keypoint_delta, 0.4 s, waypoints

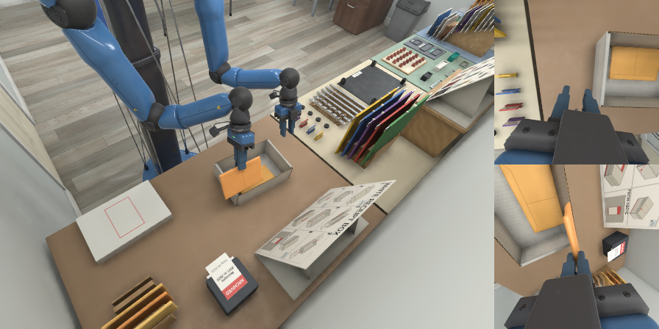R 29 723 517, 5 89 -46, 51 -42 -75, 8. L 221 782 737, 13 95 -28, -90 0 -43, 28. Base. Camera 914, 6 81 58, 100 -7 0

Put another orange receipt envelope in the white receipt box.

R553507587512490480502494492 L500500500 B500500500
